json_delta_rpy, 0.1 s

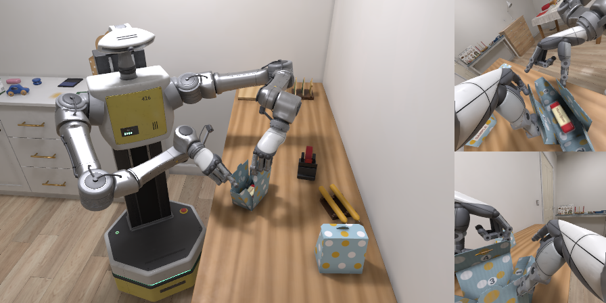R 573 204 955, 50 58 -64, 87 -33 37, 73, tips 9 -11 133, 16 110 135, 7 47 80, -11 43 71. L 584 301 971, -6 -6 -100, -53 85 -2, 30, tips 14 -19 122, 17 -83 124, 7 -47 80, -11 -43 71. Base. Camera 1357 -180 1643, -76 35 -55, 43 90 -1

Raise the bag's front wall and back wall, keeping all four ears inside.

{"right": {"position": {"x": 1.6, "y": 0.8, "z": 0.1}, "grip": 0.69}, "left": {"position": {"x": -2.4, "y": -1.2, "z": -0.3}, "grip": 0.30, "thumb": {"thumb_x": 0.2, "thumb_y": 1.0, "thumb_z": 1.0}}}
